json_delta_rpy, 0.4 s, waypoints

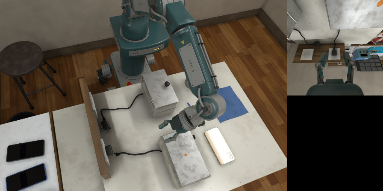R 659 -98 162, -3 -58 -81, 100 -2 -2, 42. Base. Camera 820 -277 838, -43 21 -88, 32 94 7

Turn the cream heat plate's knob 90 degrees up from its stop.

{"arm": {"position": {"x": 25.7, "y": 146.1, "z": -36.5}, "rotation": {"roll": 0.1, "pitch": 3.0, "yaw": -0.1}}, "base": {"forward": 0.0, "left": -0.2, "turn_left": 0.0}}
